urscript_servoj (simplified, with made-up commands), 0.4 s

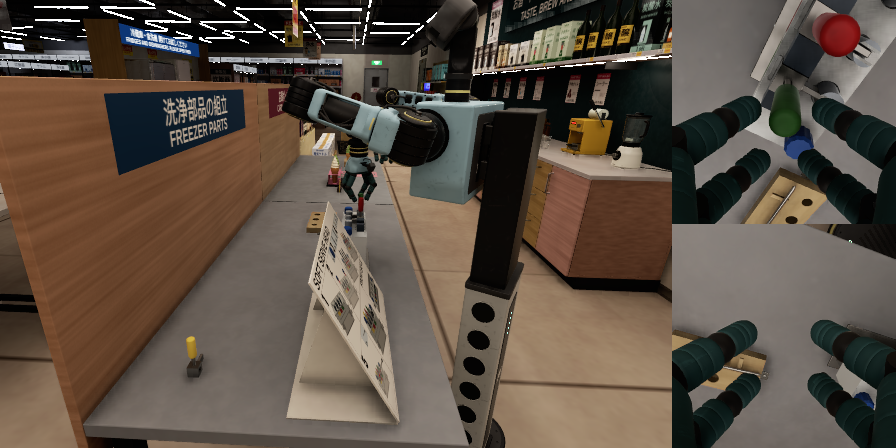R joints 113 74 -101 125 -78 96 91, 382 -279 1120, 0 0 -100, -76 65 0, 30, tips 19 -23 131, 19 23 131, -19 23 131, -19 -23 131. L joints 107 10 -107 106 -77 70 151, 354 -47 1034, -1 -4 -100, 52 85 -4, 28, tips 18 24 130, 19 -21 131, -19 -16 131, -19 17 131. Torso joints 781. Base. Camera -246 1009 1375, 51 -79 -34, -84 -55 2
right: servoj([1.9783, 1.2980, -1.7580, 2.1778, -1.3655, 1.6747, 1.5854])
right: rq_move(187)
right: set_thumb([0.019, -0.023, 0.131])
right: set_index([0.019, 0.023, 0.131])
right: set_middle([-0.019, 0.023, 0.131])
right: set_ring([-0.019, -0.023, 0.131])
left: servoj([1.8661, 0.1712, -1.8657, 1.8570, -1.3451, 1.2202, 2.6279])
left: rq_move(191)
left: set_thumb([0.018, 0.024, 0.130])
left: set_index([0.019, -0.021, 0.131])
left: set_middle([-0.019, -0.016, 0.131])
left: set_ring([-0.019, 0.017, 0.131])
set_torso([0.781])
set_base([0.000, 0.000, 0.0000])

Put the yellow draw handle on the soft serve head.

right: servoj([1.9779, 1.2977, -1.7582, 2.1769, -1.3657, 1.6744, 1.5849])
right: set_index([0.019, 0.024, 0.131])
right: set_middle([-0.019, 0.022, 0.131])
left: servoj([1.9097, 0.1892, -1.8101, 1.8582, -1.2863, 1.2767, 2.6131])
left: rq_move(189)
left: set_thumb([0.019, 0.023, 0.131])
left: set_index([0.019, -0.022, 0.131])
left: set_middle([-0.019, -0.022, 0.131])
left: set_ring([-0.019, 0.022, 0.131])
set_base([0.000, 0.000, -0.0003])
